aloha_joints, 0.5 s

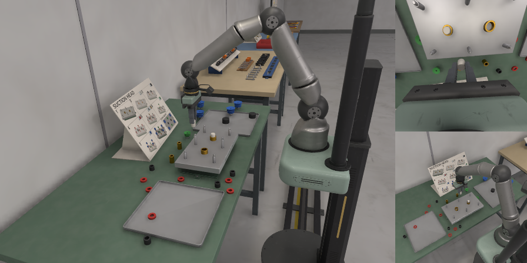R joints -7 23 4 103 -2 54 11, 528 89 167, 0 0 -100, -2 100 0, 18. Torso joints 522. Base. Camera 60 1218 700, 33 -84 -44, -94 -35 -5
[-0.130, 0.394, 0.065, 1.797, -0.035, 0.948, 0.194, 0.17, 0.522, 0.000, 0.000, 0.000]

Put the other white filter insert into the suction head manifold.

[-0.304, 0.319, 0.113, 1.986, -0.050, 0.839, 0.428, 0.00, 0.522, 0.000, 0.000, 0.000]
